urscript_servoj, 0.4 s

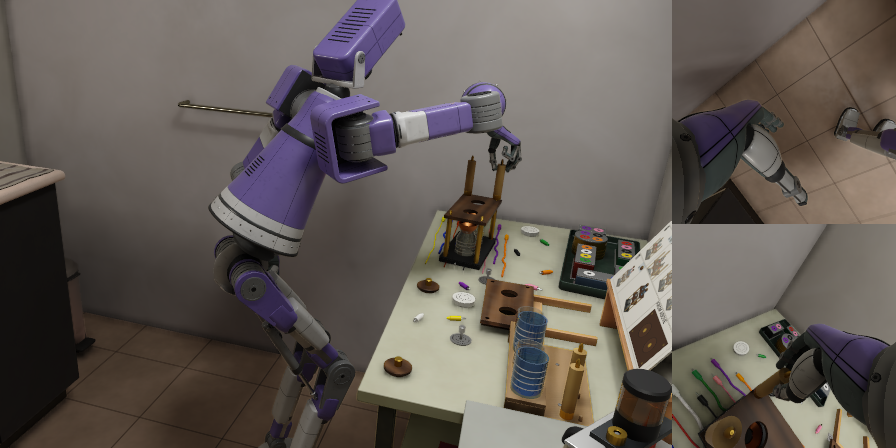R joints 131 16 -102 80 66 -82 89, 634 -36 1015, 0 0 -100, 92 -39 0, 23, tips 12 25 125, 23 64 126, 6 63 126, -10 43 56. L joints -4 24 13 63 43 -59 19, 17 366 485, -53 -61 -59, -30 -52 80, 96, tips 15 12 123, 21 -106 124, 4 -106 125, -13 -107 122. Torso joints 408. Base. Camera -554 -1482 1512, 38 85 -37, 92 -39 5
servoj([2.2780, 0.2737, -1.7722, 1.3892, 1.1525, -1.4385, 1.5602]) # right
rq_move(194) # right
set_thumb([0.012, 0.025, 0.125]) # right
set_index([0.023, 0.064, 0.126]) # right
set_middle([0.006, 0.063, 0.126]) # right
set_ring([-0.010, 0.043, 0.056]) # right
servoj([-0.0731, 0.4108, 0.2339, 1.0915, 0.7567, -1.0256, 0.3329]) # left
rq_move(0) # left
set_thumb([0.015, 0.012, 0.123]) # left
set_index([0.021, -0.106, 0.124]) # left
set_middle([0.004, -0.106, 0.125]) # left
set_ring([-0.013, -0.107, 0.122]) # left
set_torso([0.408])
set_base([0.000, 0.000, 0.0000])

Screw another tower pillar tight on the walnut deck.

servoj([2.2367, 0.4811, -1.7075, 1.4545, 1.3568, -0.9955, 0.6586]) # right
rq_move(167) # right
set_thumb([0.014, 0.023, 0.125]) # right
set_index([0.023, 0.071, 0.126]) # right
set_middle([0.006, 0.071, 0.126]) # right
set_ring([-0.010, 0.040, 0.064]) # right
servoj([-0.0767, 0.4111, 0.2354, 1.1003, 0.7563, -1.0285, 0.3362]) # left
set_torso([0.407])
set_base([0.000, 0.000, -0.0001])
